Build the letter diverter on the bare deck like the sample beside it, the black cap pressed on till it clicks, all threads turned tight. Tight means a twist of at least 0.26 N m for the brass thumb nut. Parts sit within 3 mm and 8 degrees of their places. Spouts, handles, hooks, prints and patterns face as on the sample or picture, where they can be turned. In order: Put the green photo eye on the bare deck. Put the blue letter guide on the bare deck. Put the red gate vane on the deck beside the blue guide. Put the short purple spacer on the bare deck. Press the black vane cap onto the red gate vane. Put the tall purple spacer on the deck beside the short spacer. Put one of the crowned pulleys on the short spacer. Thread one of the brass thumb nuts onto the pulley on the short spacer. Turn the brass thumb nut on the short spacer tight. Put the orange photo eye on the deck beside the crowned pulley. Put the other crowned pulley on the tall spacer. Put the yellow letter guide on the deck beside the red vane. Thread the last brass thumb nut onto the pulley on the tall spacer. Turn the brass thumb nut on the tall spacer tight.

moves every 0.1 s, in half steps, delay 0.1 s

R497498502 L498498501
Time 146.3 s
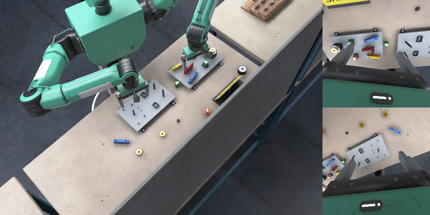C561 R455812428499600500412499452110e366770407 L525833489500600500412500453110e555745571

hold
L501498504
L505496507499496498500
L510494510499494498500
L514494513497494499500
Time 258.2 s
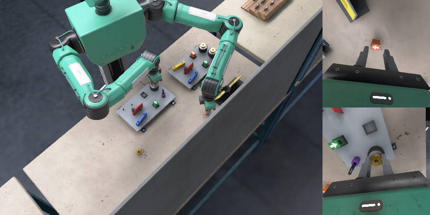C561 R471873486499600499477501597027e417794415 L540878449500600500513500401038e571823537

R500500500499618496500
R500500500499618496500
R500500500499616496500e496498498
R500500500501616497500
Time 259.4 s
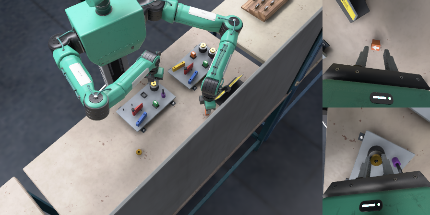C561 R471873487499600499599500483027e417796415 L540878449500600500513500401038e571823537

R499498498501500497510
hold
hold
hold
R497500502499494498500
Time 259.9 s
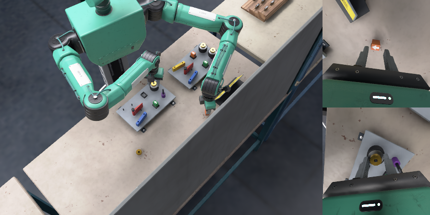C561 R471873486500600499599500483037e417796415 L540878449500600500513500401038e571823537

R497500502497472499500
R498498501498444501500
R497498499498414501500e501496502
R497498499500394500500
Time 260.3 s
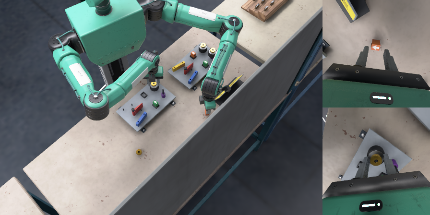C561 R471873486500600498599500513037e417795415 L540878449500600500513500401038e571823537

R497498502500384500500
R497500502498382501500
R498498501498382501500e502494503
R498498501498384501500
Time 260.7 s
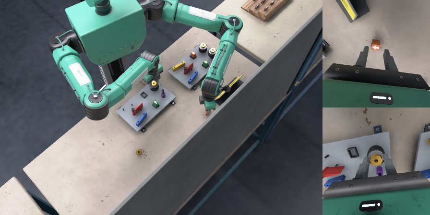C561 R471873486500600499553501585037e417794415 L540878449500600500513500401038e571823537

R498498501498384501500
R496498501498382501500
R497498499499384503500
R498500501501384502500
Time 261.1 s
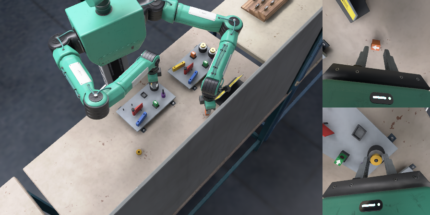C561 R471873486500600498458502591037e417794415 L540878449500600500513500401038e571823537

R498500501500382500500e496494498
R496498501498382501500
R497498502498382501500
R498498501498382501500
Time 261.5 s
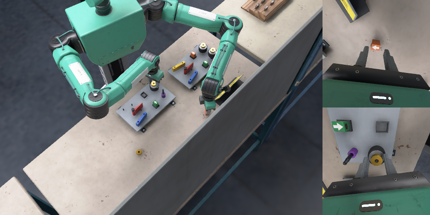C561 R471873486500600498406501535037e417793416 L540878449500600500513500401038e571823537

R497498499498382501500
R497498499498384501500
R498500501501384502500
R497500502499382503500e500498500
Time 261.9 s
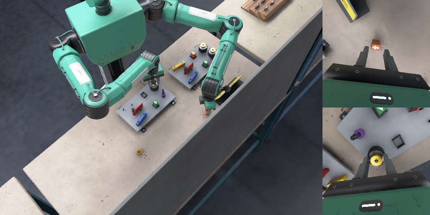C561 R471873486500600498414500448037e417794415 L540878449500600500513500401038e571823537

R497498502498384501500
R498498501498392501500
R497498499500434500500
R497498499500476500485
